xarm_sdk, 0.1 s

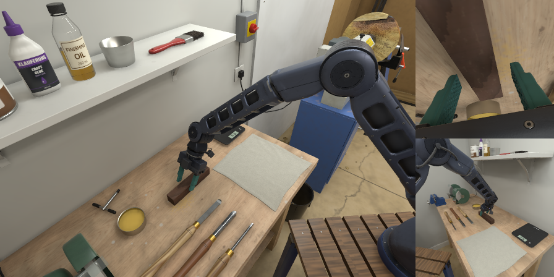R 453 673 929, -36 35 -87, -70 -71 1, 62. Camera -144 589 1682, 75 -2 -66, -6 -100 -4
arm.set_servo_cartesian([452.7, 672.6, 929.1, 179.6, 30.0, -44.7])
arm.set_gripper_position(477)

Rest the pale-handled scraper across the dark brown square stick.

arm.set_servo_cartesian([405.9, 680.5, 957.8, 179.7, 30.0, -44.6])
